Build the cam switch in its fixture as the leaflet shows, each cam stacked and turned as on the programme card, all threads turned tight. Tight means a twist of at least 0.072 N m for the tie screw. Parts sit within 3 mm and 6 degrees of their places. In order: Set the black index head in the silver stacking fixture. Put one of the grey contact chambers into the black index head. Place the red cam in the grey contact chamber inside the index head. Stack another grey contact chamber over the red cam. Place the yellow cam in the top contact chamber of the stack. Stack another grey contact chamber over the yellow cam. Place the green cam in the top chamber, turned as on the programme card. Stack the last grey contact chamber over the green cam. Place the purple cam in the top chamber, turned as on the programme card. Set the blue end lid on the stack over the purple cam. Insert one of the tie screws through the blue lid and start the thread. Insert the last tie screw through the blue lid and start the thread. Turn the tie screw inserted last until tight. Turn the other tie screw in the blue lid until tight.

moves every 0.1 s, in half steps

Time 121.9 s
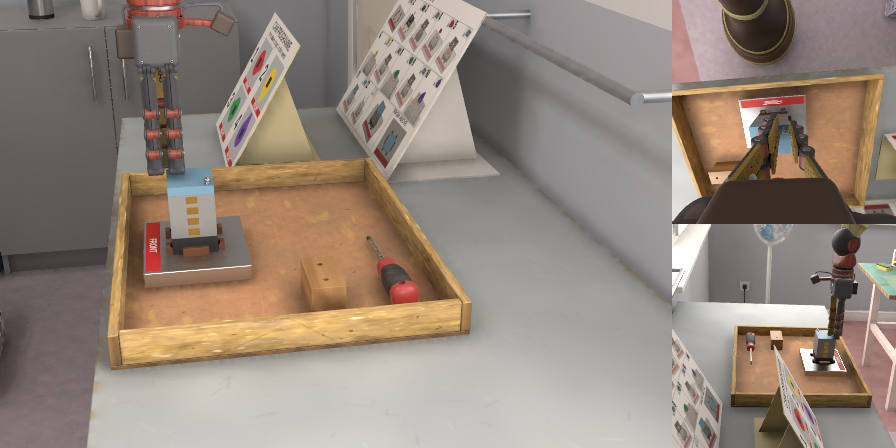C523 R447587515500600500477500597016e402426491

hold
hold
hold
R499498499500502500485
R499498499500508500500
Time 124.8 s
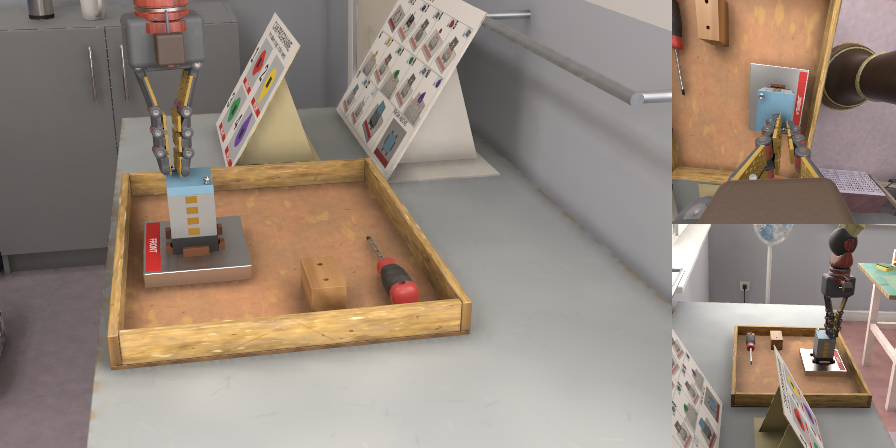C523 R449587514500600500403500476007e403427490

R490496498500624500500
R490496498500624500500
R492498499501624501500
R491496502500616500500
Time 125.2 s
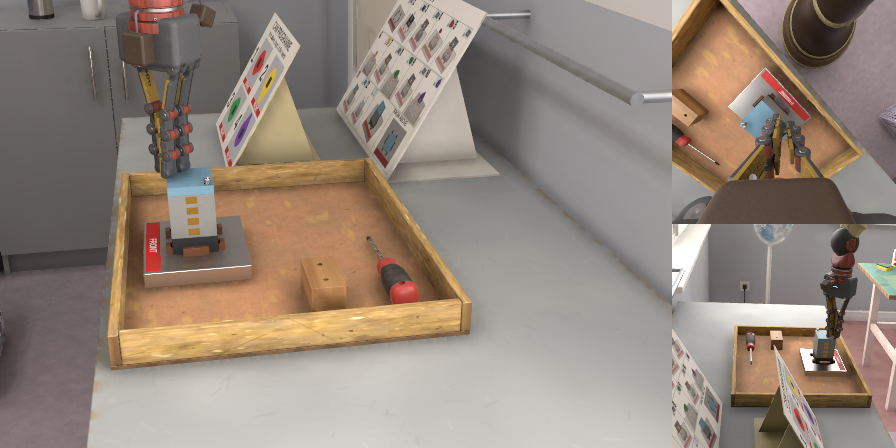C523 R448587514500600500419500559007e403426490

R493496501500576500500
hold
hold
hold
R499496499500498500510
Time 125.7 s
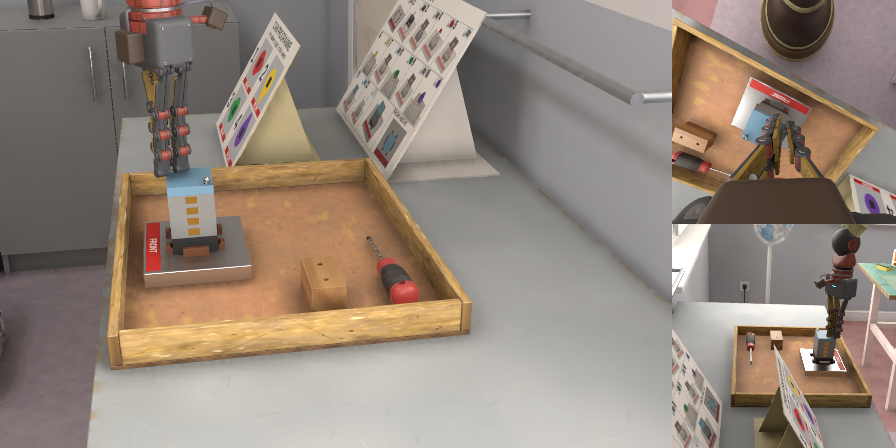C523 R447587515501600500435500576007e402426490

R499496499500492500508
R499496499500478500500
R500496497501460501500
R502496496501428501500
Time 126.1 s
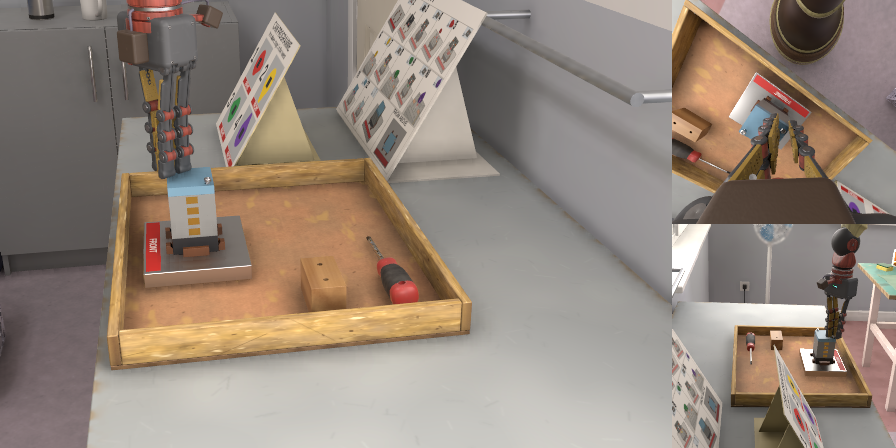C523 R447587515500600500421500561015e402426490

R505494493500396500500
R504494496500380500500
R503496497500376500500
R504498499500376500500
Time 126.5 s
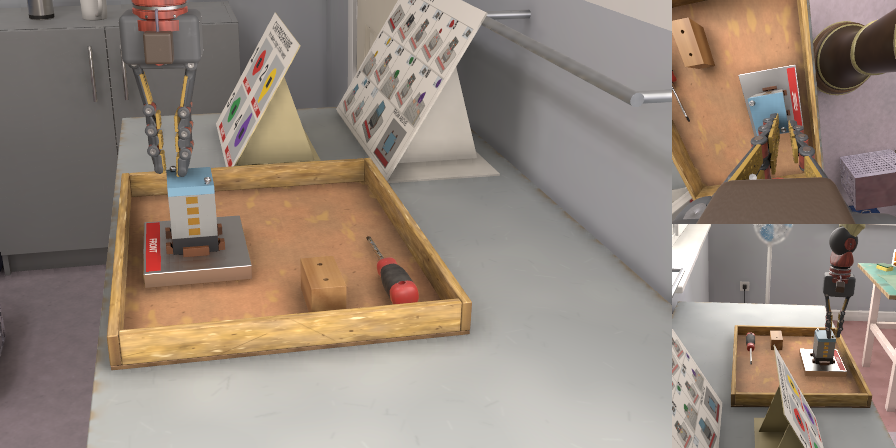C523 R449587514500600500402500482016e403426490

R504498499500374500500
R504496502500374500500
R503496503501376499500
R501496504503376500500
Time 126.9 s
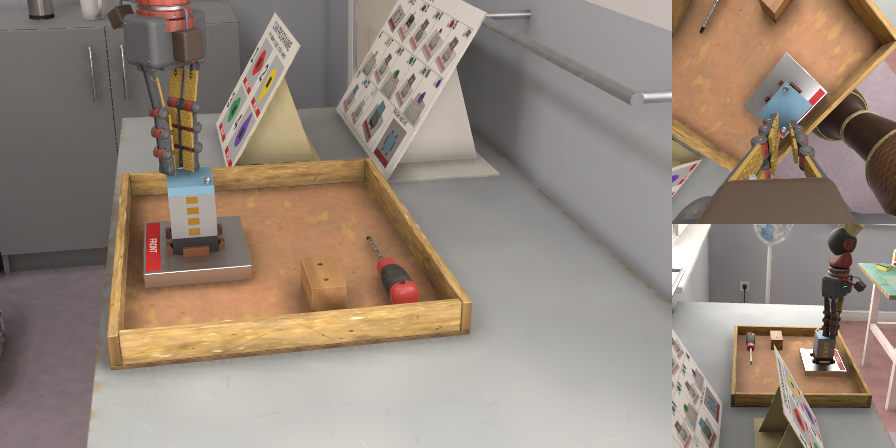C523 R450587515500600500451500413016e403427490

R501496504500376500500
R501496504500376500500
R498496504500376500500
R496496504500376500500
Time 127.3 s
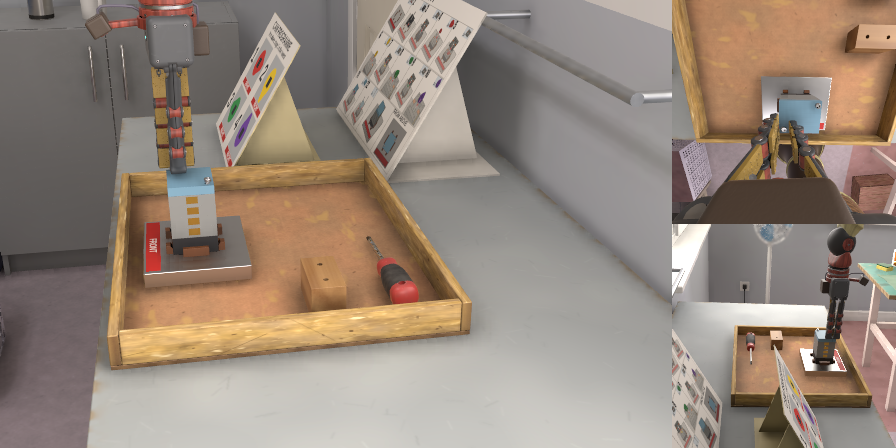C523 R450587516500600500536500407015e404427491

R493496504500376500500
R493496504500376500500
R493496501500376500500
R493496501503374500500
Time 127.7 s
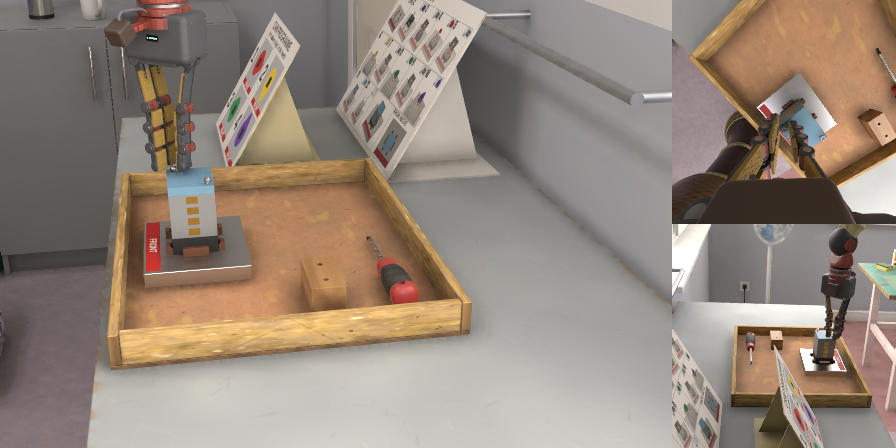C523 R449587517500600500595500468015e403427491

R492498499503374500500
R492498497500376500500
R490496495500376500500
R493496495500376500500
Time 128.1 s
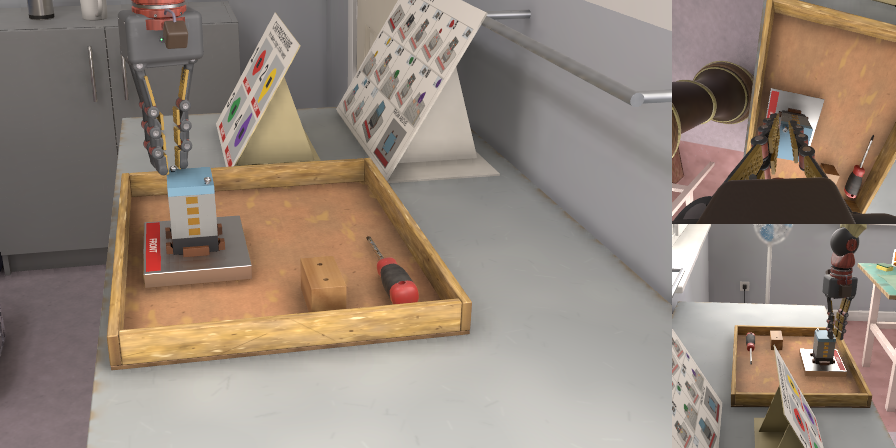C523 R447587517500600500585500552015e402427491

R495496494501376499500
R493498493501376499500
R495496491500376500500
R495498491500376500500
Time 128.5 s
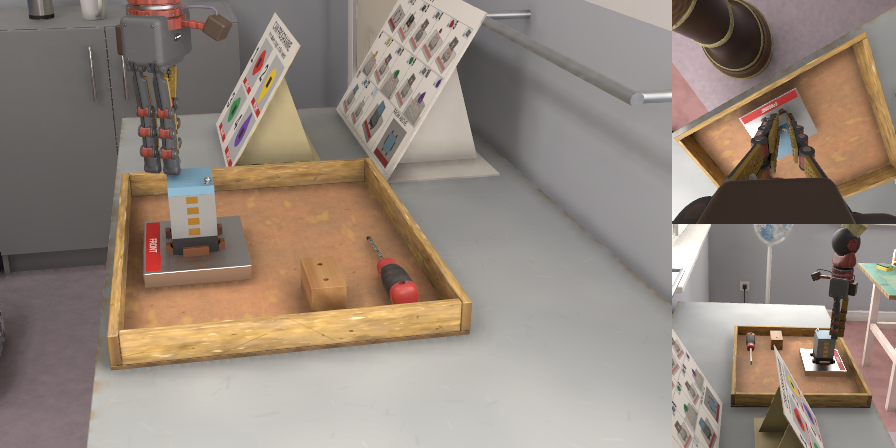C523 R447587516500600500514500599016e402426491

R499498493500384500500
R498500494500424500500
R499498496500468500500
hold
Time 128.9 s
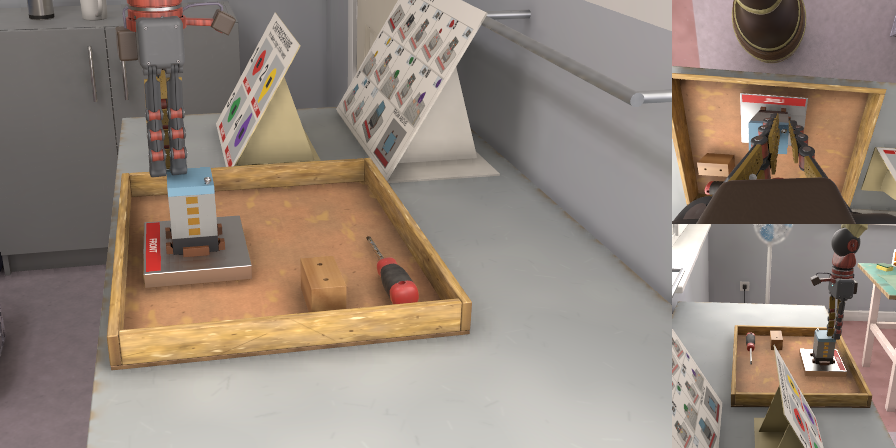C523 R447587515500600500469500595015e402427491

hold
R499496499501504499485
R499496499501508499500
R499498499500522500500
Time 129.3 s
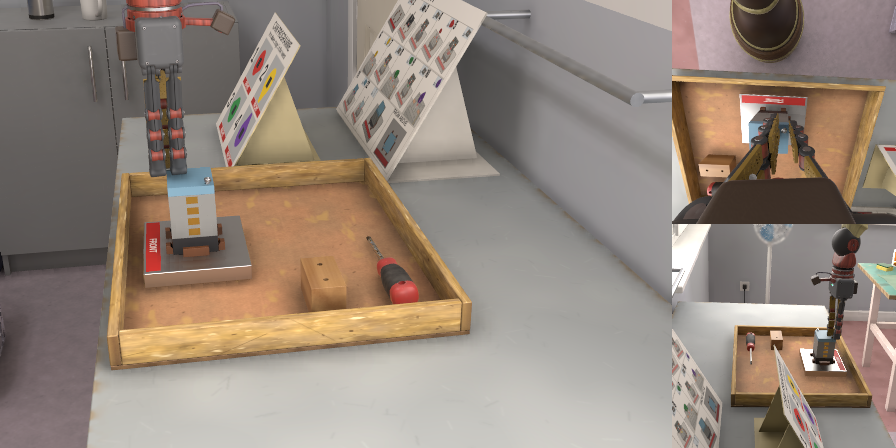C523 R447587515500600500473500596015e402426490

R497498500500540500500
R499498501500572500500
R498496504500604500500
R498496504500620500500
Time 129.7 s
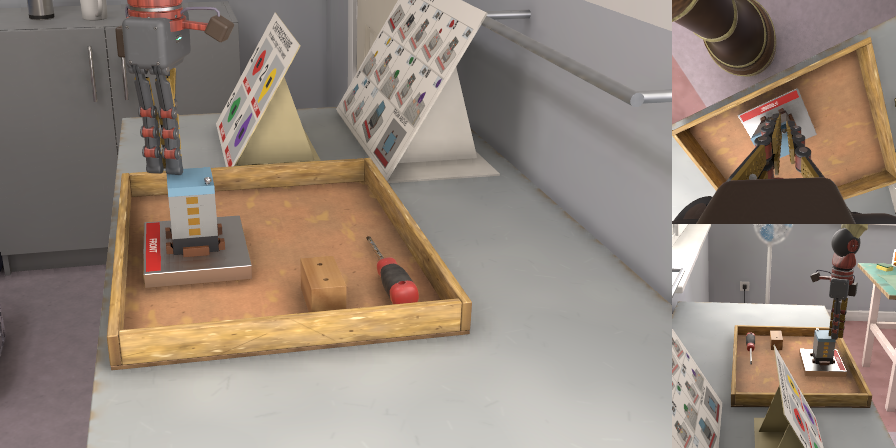C523 R447588516500600500530500596008e402427491

R501496504500624500500
R503496503500624500500
R503496500500626500500
R503496500500626500500
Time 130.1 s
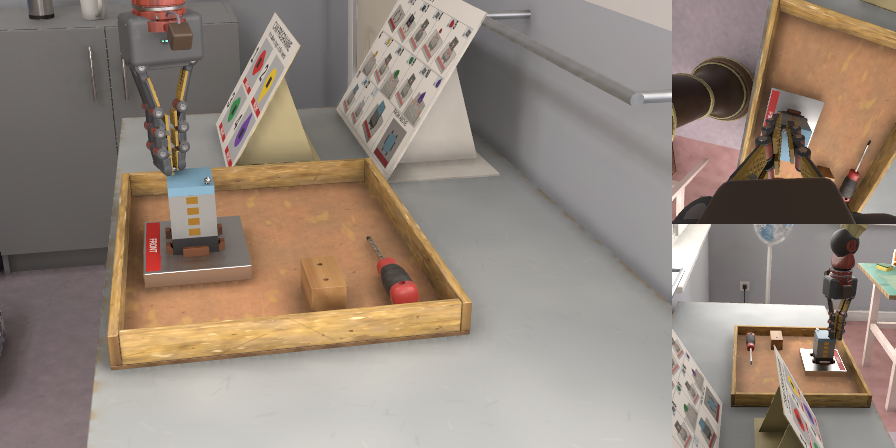C523 R448587517500600500592500538008e402427491

R504496499500624500500
R503496497500624500500
R504496496500624500500
R503496495500624500500
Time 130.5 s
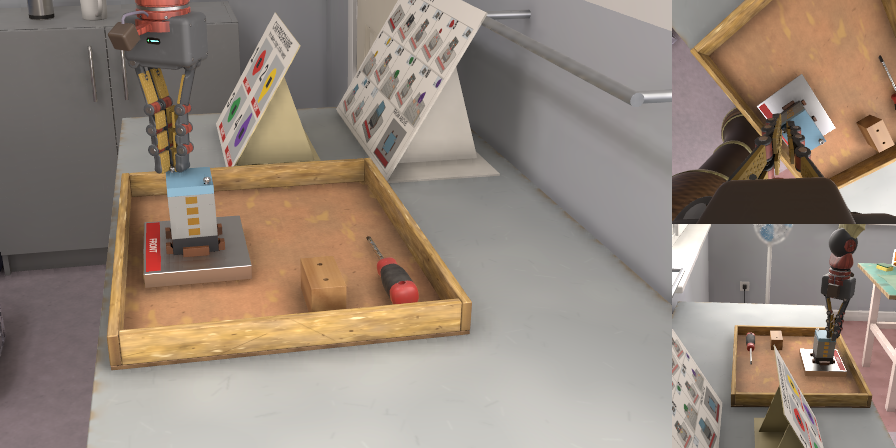C523 R449587517500600500589500454008e403427491

R502496493500626500500
R501496492500626500500
R501496492500624500500
R499496493500624500500
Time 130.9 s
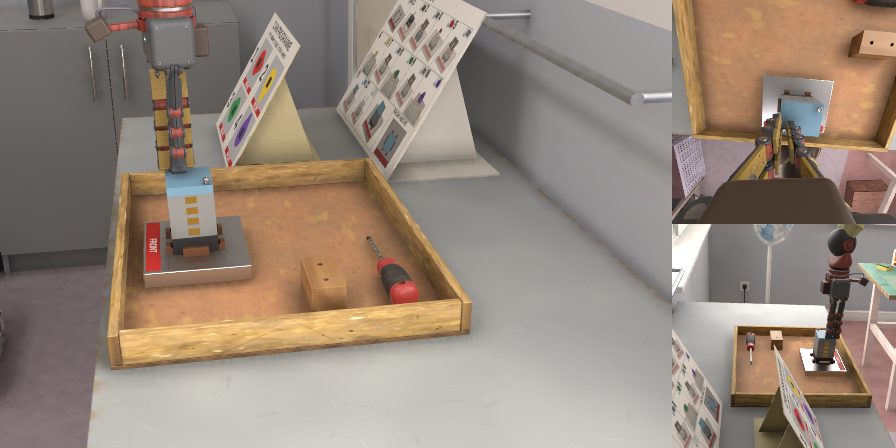C523 R450587516500600500521500402008e403427491

R498496491500624500500
R496496493500624500500
R495496491500624500500
R493496493500626500500
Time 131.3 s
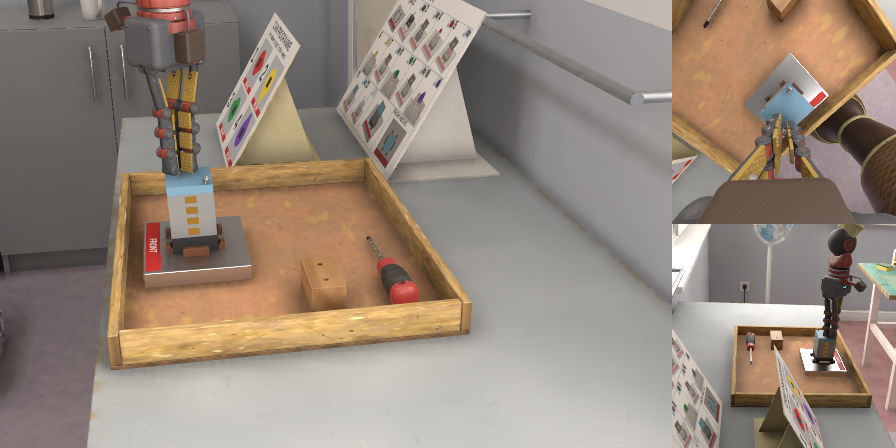C523 R450588515501600500438500421008e403427490

R492496494500626500500
R492496497500624500500
R492496497500624500500
R490496498501624501500
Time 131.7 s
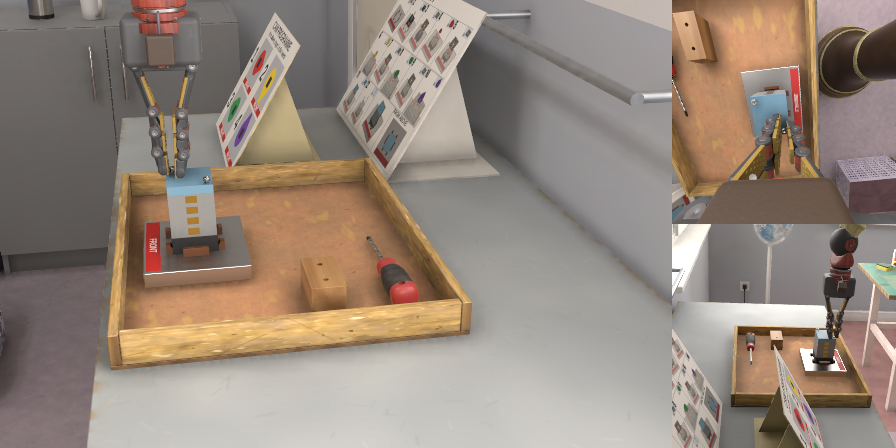C523 R448588514500600500400500498008e403427490

R492496499501624501500
R492496499500624500500
R493496501499616501500
R493496501500576500500
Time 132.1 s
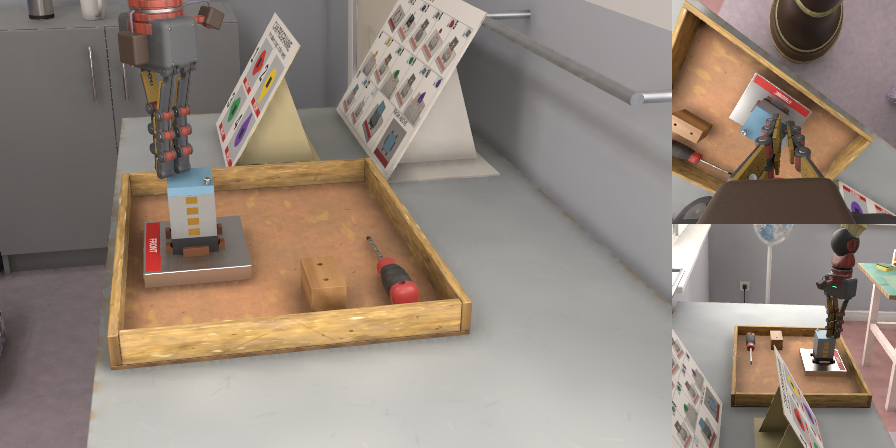C523 R447588515500600500431500572008e402427490

R497496500500532500500
hold
hold
R497496497500496500510
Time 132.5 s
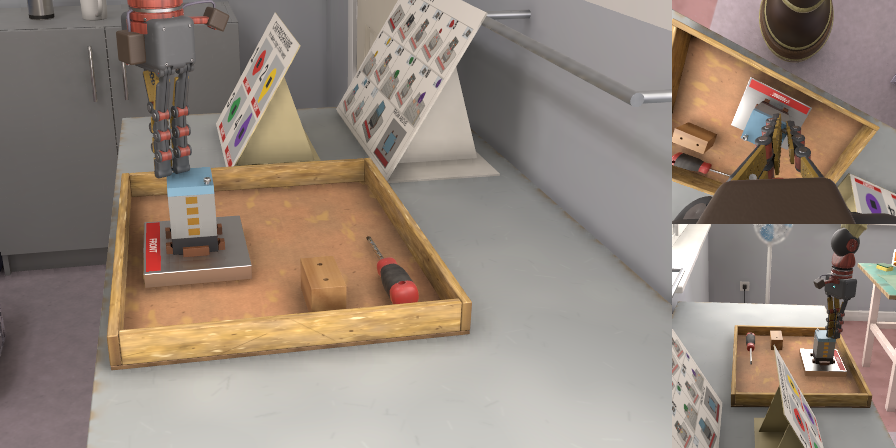C523 R447588515500600500435500576008e402427490

R497496497500492500508
R497496497500478500500
R499494496500462500500
R502494496500428500500
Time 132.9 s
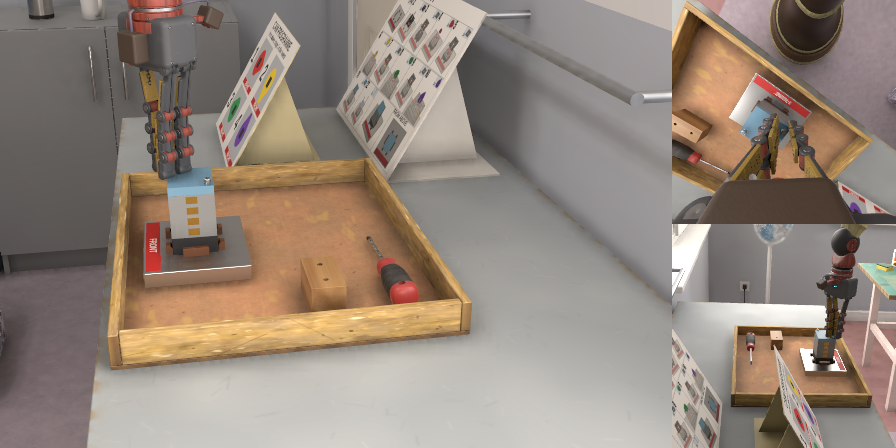C523 R447587514500600500421500562016e402427490

R504494496500396500500
R504494496500378500500
R506496498501376501500
R504496499501376501500
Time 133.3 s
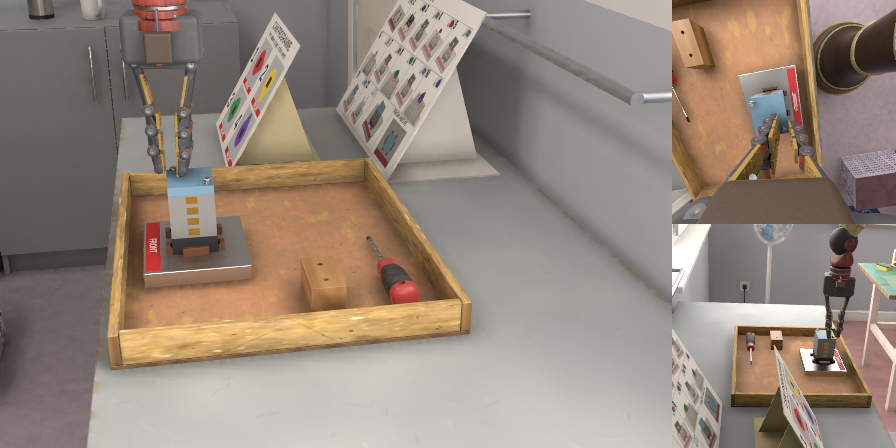C523 R449587514500600500402500482016e403427490

R506496500501376499500
R504496502501374499500
R503496503500374500500
R501498504500376500500
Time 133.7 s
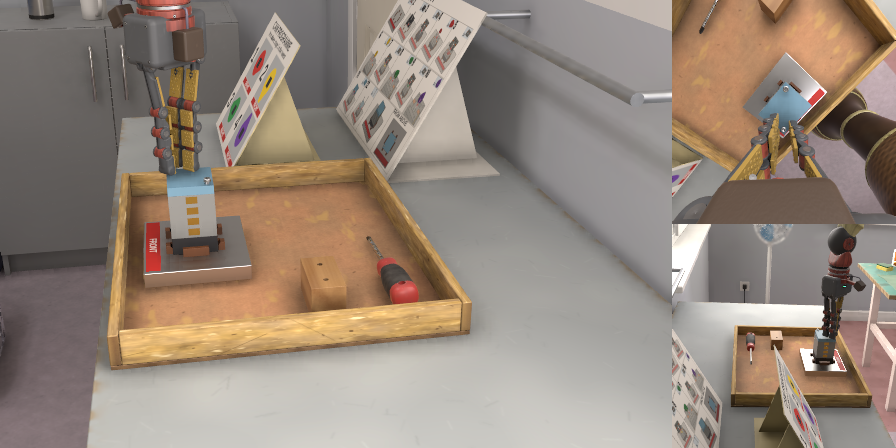C523 R450587515500600500451500413016e403427490

R501498504500376500500
R498496504500376500500
R498496504500376500500
R496496504501376499500
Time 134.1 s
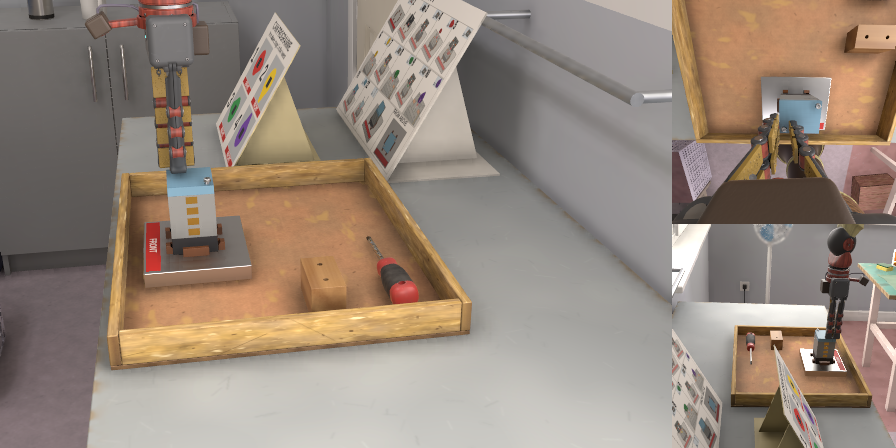C523 R450587516500600500535500407016e403427491

R494496502501376501500
R493496501500376500500
R494496502500376500500
R491498502500376500500
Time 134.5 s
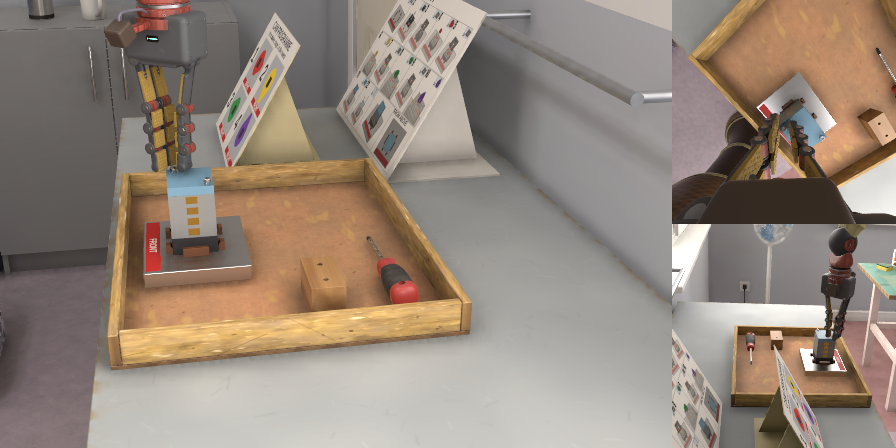C523 R449587517500600500595500467016e403427491

R492496499500376500500
R492498497501374499500
R492496497503374500500
R492496494500376500500
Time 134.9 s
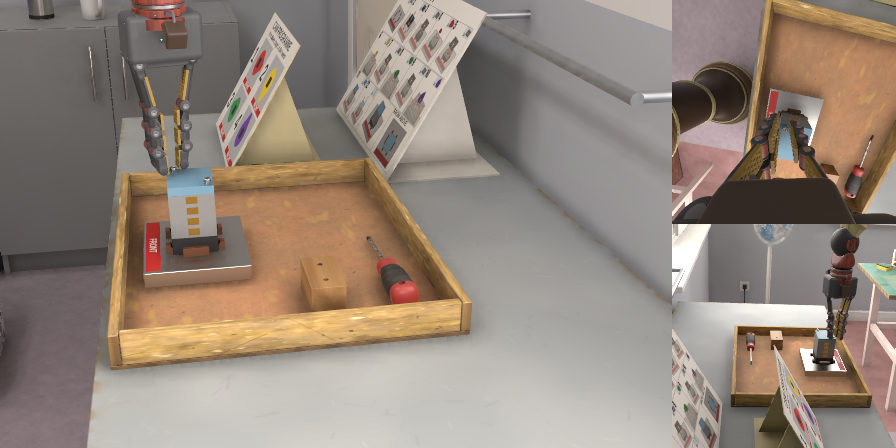C523 R448587517500600500585500552016e402427491

R493496493500376500500
R493498493500376500500
R495498494500376500500
R496498493500376500500
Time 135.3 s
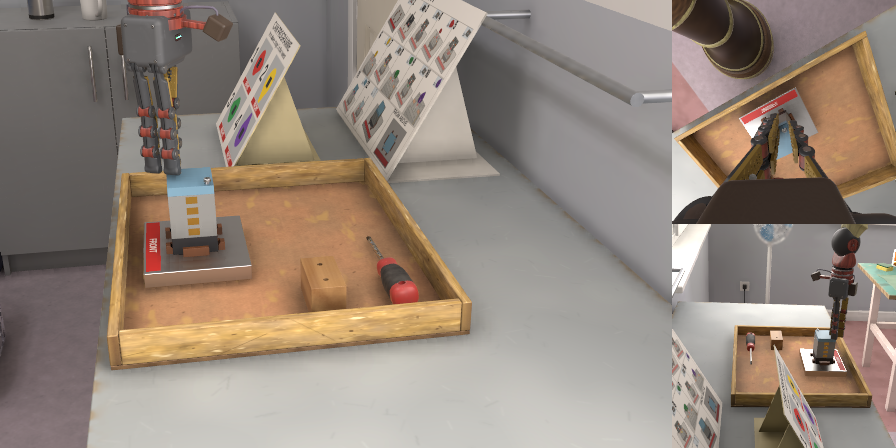C523 R447587516500600500515500599016e402427491

R498498491500384500500
R499498493500424500500
R499498496
hold
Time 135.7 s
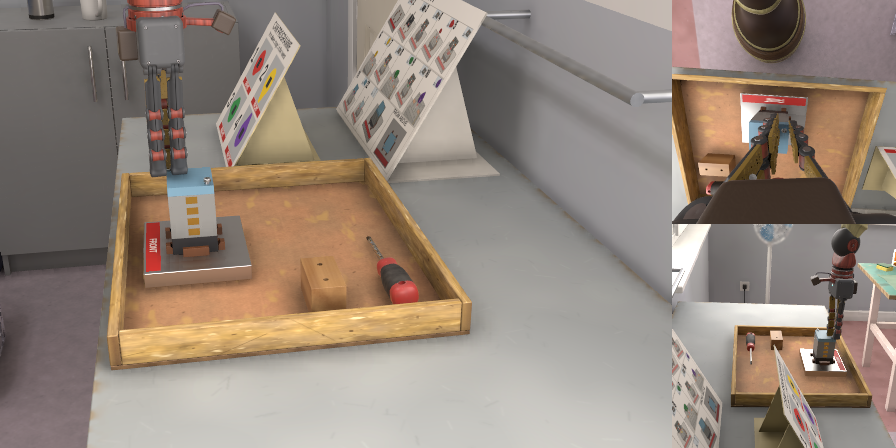C523 R447587515500600500470500596016e402427490

R497498497501500499500
hold
R497496497
R499496499500502500484
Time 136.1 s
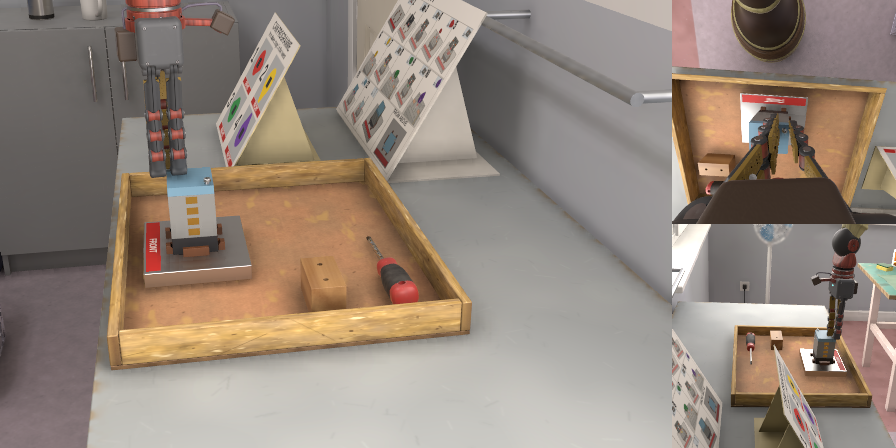C523 R447587515501600500470500595016e402427490

R499496499500504500500
R499498499500508500500
R497498500500520500500
R497496500500538500500
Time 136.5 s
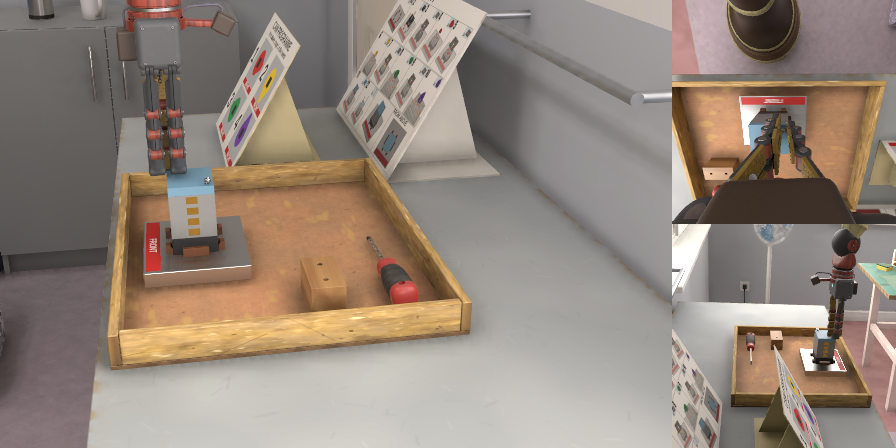C523 R447588515500600500480500598009e402427490

R499496501500572500500
R498496504500604500500
R500496506500620500500
R501496504500624500500
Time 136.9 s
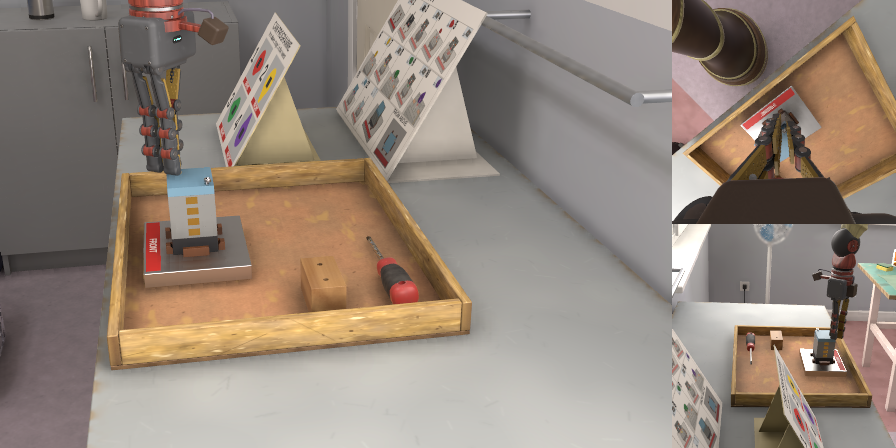C523 R447588517500600500550500587007e402427491

R503496503500624500500
R504496502500624500500
R503496500500624500500
R504496499500624500500
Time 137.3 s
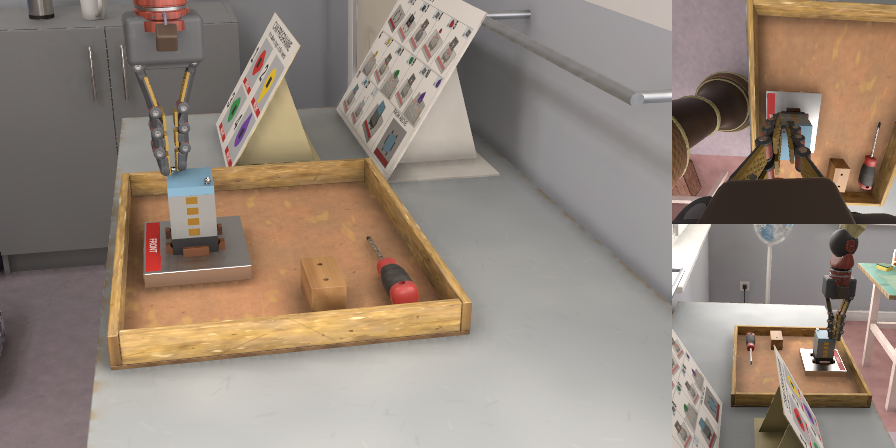C523 R448588517500600500598500517007e403427491

R503496497500626500500
R504496496500626500500
R503496495500624500500
R502496493500624500500
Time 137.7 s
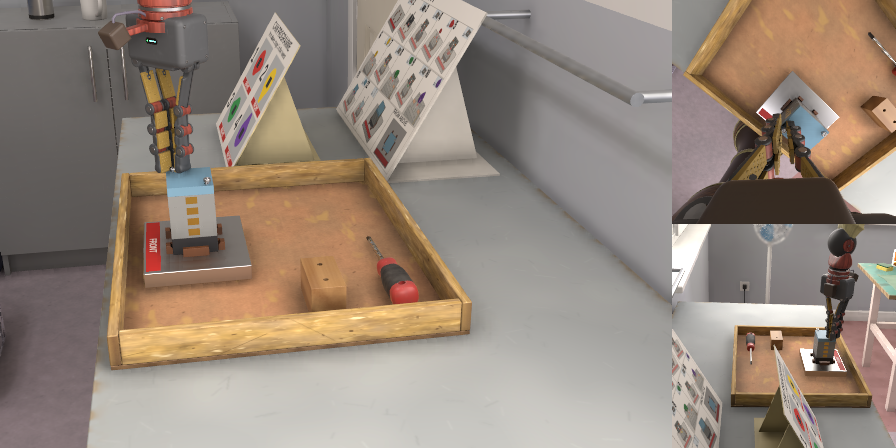C523 R450588517500600500576500435007e403428491

R501496492500624500500
R501496492499624501500
R498496491499624501500
R498496491500624500500
